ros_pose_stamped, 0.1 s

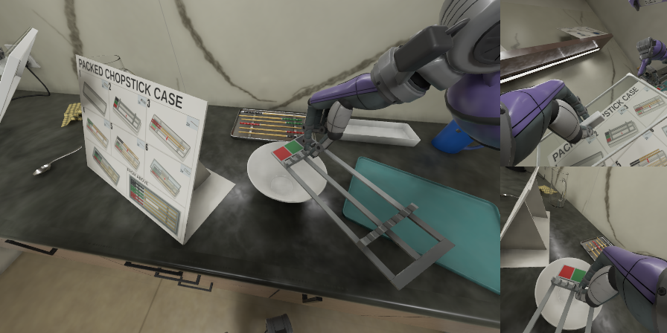R 378 -189 342, -14 19 -97, 98 19 -10, 0, tips 16 38 124, 16 55 125, 6 45 63, -10 43 56. L 538 281 482, 24 -61 -76, -27 70 -65, 7, tips 16 -33 124, 21 -55 125, 4 -55 124, -13 -54 121. Base. Head -14 49. Camera 180 -19 557, 64 -16 -75, -24 -97 0
right_pose: {position: {x: 0.3784, y: -0.1890, z: 0.3425}, orientation: {x: -0.634, y: -0.764, z: -0.029, w: 0.116}}
right_gripper: {position: 0.0000}
right_thumb: {thumb_x: 0.0156, thumb_y: 0.0380, thumb_z: 0.1240}
right_index: {index_x: 0.0161, index_y: 0.0552, index_z: 0.1253}
right_middle: {middle_x: 0.0062, middle_y: 0.0454, middle_z: 0.0628}
right_ring: {ring_x: -0.0101, ring_y: 0.0433, ring_z: 0.0559}
left_pose: {position: {x: 0.5381, y: 0.2806, z: 0.4822}, orientation: {x: -0.172, y: 0.921, z: -0.343, w: 0.064}}
left_gripper: {position: 0.0070}
left_thumb: {thumb_x: 0.0158, thumb_y: -0.0331, thumb_z: 0.1244}
left_index: {index_x: 0.0212, index_y: -0.0554, index_z: 0.1251}
left_middle: {middle_x: 0.0042, middle_y: -0.0548, middle_z: 0.1244}
left_ring: {ring_x: -0.0125, ring_y: -0.0539, ring_z: 0.1209}
base: {forward: 0.0000, left: 0.0000, turn_left: 0.000}
head: {pan: -0.245, tilt: 0.851}

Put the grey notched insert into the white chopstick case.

right_pose: {position: {x: 0.3785, y: -0.1888, z: 0.3420}, orientation: {x: -0.634, y: -0.764, z: -0.029, w: 0.117}}
right_thumb: {thumb_x: 0.0195, thumb_y: 0.0571, thumb_z: 0.1161}
right_index: {index_x: 0.0190, index_y: 0.0389, index_z: 0.1184}
right_middle: {middle_x: 0.0062, middle_y: 0.0446, middle_z: 0.0632}
right_ring: {ring_x: -0.0101, ring_y: 0.0433, ring_z: 0.0560}
left_pose: {position: {x: 0.5381, y: 0.2806, z: 0.4820}, orientation: {x: -0.172, y: 0.921, z: -0.344, w: 0.064}}
left_gripper: {position: 0.0000}
left_thumb: {thumb_x: 0.0158, thumb_y: -0.0491, thumb_z: 0.1193}
left_index: {index_x: 0.0204, index_y: -0.0455, index_z: 0.1211}
left_middle: {middle_x: 0.0046, middle_y: -0.0497, middle_z: 0.1218}
left_ring: {ring_x: -0.0124, ring_y: -0.0525, ring_z: 0.1203}
head: {pan: -0.249, tilt: 0.851}
